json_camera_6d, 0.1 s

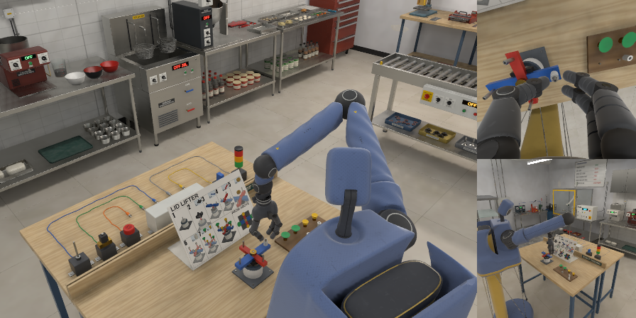R 116 320 1754, 8 84 54, 89 -31 34, 23, tips 0 -24 176, 15 21 178, -15 21 178. Base. Camera 1372, -1 -85 -53
{"arm": {"position": [0.116, 0.320, 1.754], "rotation": [-0.453, -0.449, 0.770, 0.887, -0.307, 0.344], "gripper": 0.023, "thumb": [0.000, -0.024, 0.176], "index": [0.015, 0.021, 0.178], "middle": [-0.015, 0.021, 0.178]}, "base": [0.000, 0.000, 0.000]}

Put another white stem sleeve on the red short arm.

{"arm": {"position": [0.137, 0.296, 1.760], "rotation": [-0.423, -0.496, 0.759, 0.905, -0.271, 0.327], "gripper": 0.032, "thumb": [0.000, -0.028, 0.176], "index": [0.015, 0.027, 0.178], "middle": [-0.015, 0.028, 0.178]}, "base": [0.000, 0.000, 0.001]}
